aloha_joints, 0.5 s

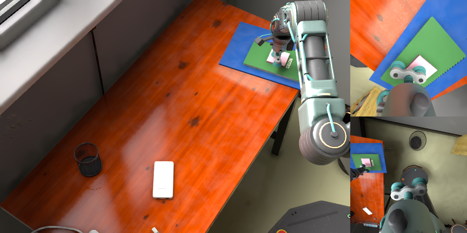R joints 158 27 40 110 62 -51 4, 459 -240 414, 0 1 -100, -42 -91 -1, 40. L joints 108 -14 8 67 4 -40 89, 636 83 58, 0 0 -100, 97 -25 0, 40. Torso joints 670. Camera -454 756 1414, 56 -14 -81, -26 -96 -1
[1.879, -0.245, 0.137, 1.174, 0.074, -0.692, 1.547, 1.00, 2.755, 0.469, 0.705, 1.912, 1.084, -0.883, 0.069, 1.00, 0.670]

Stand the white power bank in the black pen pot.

[2.059, -0.122, 0.035, 1.567, -0.033, -0.491, 1.451, 1.00, 2.757, 0.468, 0.705, 1.911, 1.085, -0.885, 0.067, 1.00, 0.669]
